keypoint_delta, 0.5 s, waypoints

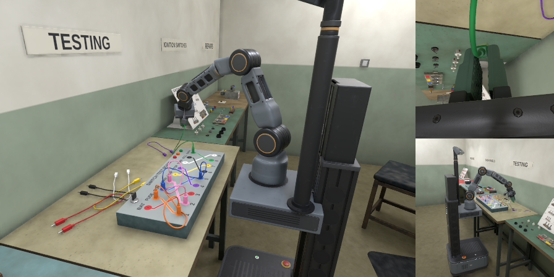R -121 371 1274, -12 89 43, -97 -1 -25, 11. Base. Camera 532, 1 34 94, 100 -2 0

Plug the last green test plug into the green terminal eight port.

R570463443519523365539524377 B500500500
